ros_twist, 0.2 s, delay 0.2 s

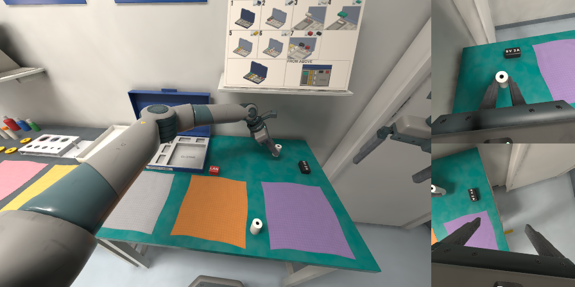R 479 -472 209, 15 -7 -99, -42 -91 0, 128. L 687 -227 63, 0 -64 -77, -100 0 0, 28. Base. Head 6 40. Camera 140 6 549, 76 8 -65, 11 -99 0

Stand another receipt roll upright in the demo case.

right_twist: {linear: {x: 0.000, y: 0.000, z: 0.000}, angular: {x: 0.00, y: 0.00, z: 0.00}}
right_gripper: {position: 0.128}
left_twist: {linear: {x: -0.070, y: 0.140, z: 0.013}, angular: {x: 0.00, y: 0.00, z: 0.00}}
left_gripper: {position: 0.000}
cmd_vel: {linear: {x: 0.000, y: 0.000}, angular: {z: 0.00}}
head: {pan: 0.00, tilt: 0.00}
